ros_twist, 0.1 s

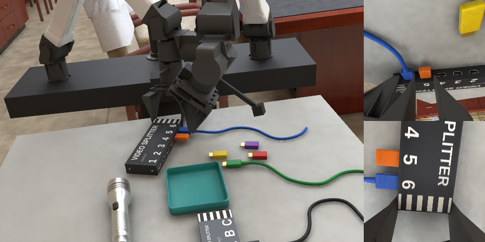R 335 27 19, 21 -7 -98, -28 -96 1, 70. L 413 93 46, -16 -59 -79, 96 -27 1, 27. Camera 1270 110 513, -88 -5 -47, 1 99 -11

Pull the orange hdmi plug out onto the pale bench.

right_twist: {linear: {x: 0.000, y: 0.000, z: 0.000}, angular: {x: 0.00, y: 0.00, z: 0.00}}
right_gripper: {position: 0.060}
left_twist: {linear: {x: -0.013, y: -0.044, z: -0.012}, angular: {x: 0.04, y: -0.01, z: 0.02}}
left_gripper: {position: 0.027}
